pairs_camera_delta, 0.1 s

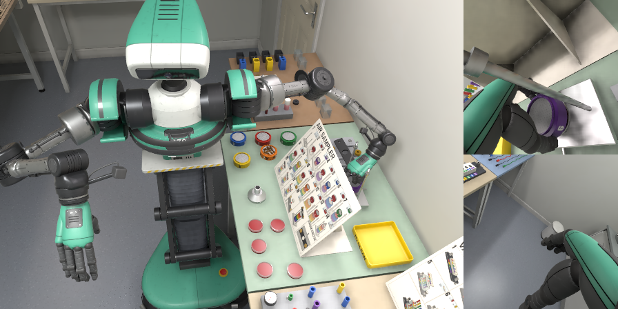R -317 224 859, -2 69 72, 15 72 -68, 96, tips 15 -12 123, 21 106 124, 4 106 125, -13 107 122, -28 104 102. L 474 111 1467, 5 79 61, 92 -26 28, 68, tips 15 -5 124, 24 -88 125, 6 -88 126, -10 -43 56, -22 -42 51. Base. Camera 1188, 2 -69 -72

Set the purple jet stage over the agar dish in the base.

R: position x=+0 y=+0 z=+0 | L: position x=+0 y=+10 z=+12 rotation rx=+0.0 ry=+0.0 rz=-0.1 grip=-15 thumb thumb_x=+1 thumb_y=-15 thumb_z=+0 index index_x=-1 index_y=+7 index_z=+0 middle middle_x=+0 middle_y=+7 middle_z=-1 ring ring_x=+0 ring_y=+0 ring_z=+0 little little_x=+1 little_y=+1 little_z=+1 | base forward=+0 left=+0 turn_left=+0.0
